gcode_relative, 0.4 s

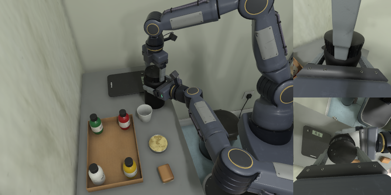R 480 -419 190, 0 0 -100, -45 89 0, 86. L 481 -422 133, 52 -81 -26, -84 -54 0, 95. Camera 616 251 771, -10 -67 -73, -98 17 -3

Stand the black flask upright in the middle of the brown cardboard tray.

T1 G91 G1 X0.0 Y0.0 Z0.0 A0.0 B0.0 C0.2 S99.9
T2 G91 G1 X0.0 Y0.0 Z0.0 A0.0 B0.0 C0.0 S85.3
